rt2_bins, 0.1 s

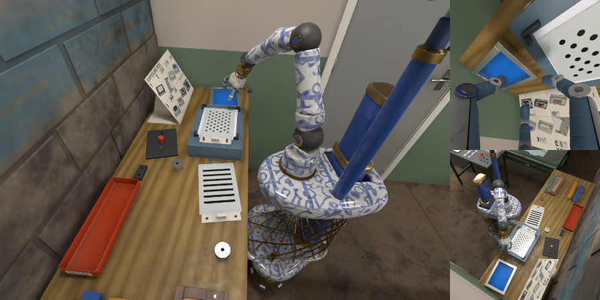R 312 -477 1006, 23 -44 -87, 95 31 10, 66, tips 0 -41 146, 35 20 146, -35 20 146. Base. Camera 438 634 1612, -7 -73 -68, -100 6 3

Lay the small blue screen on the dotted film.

0 128 128 128 128 128 128 136 128 128 128 128 128 128 128 128 128 122 115 128
